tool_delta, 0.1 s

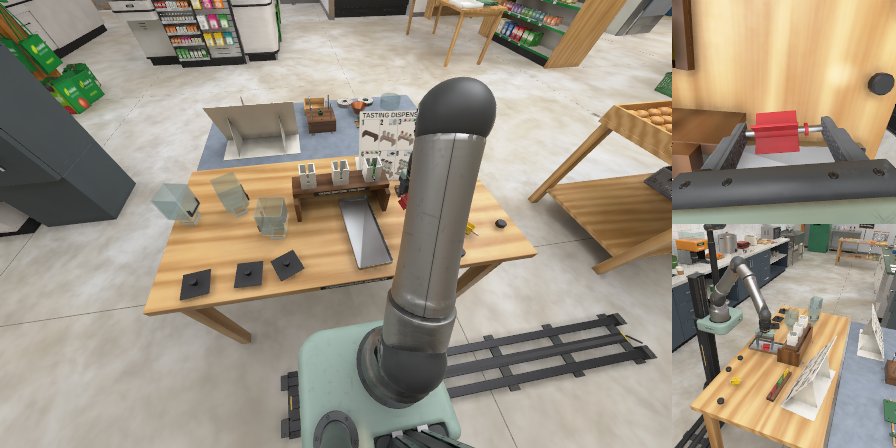R 261 613 560, 0 100 0, 32 0 -95, 83. Base. Camera 741, 0 80 60, 100 0 0

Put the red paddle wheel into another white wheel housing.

R458483474499500502490
